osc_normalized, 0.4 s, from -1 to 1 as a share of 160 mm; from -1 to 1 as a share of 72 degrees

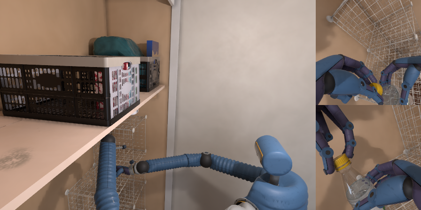R 710 597 1190, -14 93 -35, 99 16 1, 66, tips 15 -3 143, 23 77 143, 6 78 143, -11 77 138. L 709 598 1290, -1 0 -100, -100 5 1, 26, tips 14 -21 145, 24 -61 142, 6 -63 142, -10 -36 58. Camera -386 932 1979, 81 -52 -25, -54 -84 2

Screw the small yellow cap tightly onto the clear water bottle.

[0.000, 0.000, 0.000, 0.000, 0.000, 0.000, 0.12, 0.000, 0.000, 0.000, 0.000, 0.000, 0.000, 0.000, 0.000, 0.000, 0.000, 0.000, 0.000, 0.000, 0.014, -0.007, 0.000, -0.003, -0.560, 0.82, 0.000, 0.000, 0.000, 0.000, 0.000, 0.000, 0.000, 0.000, 0.000, 0.000, 0.000, 0.000]
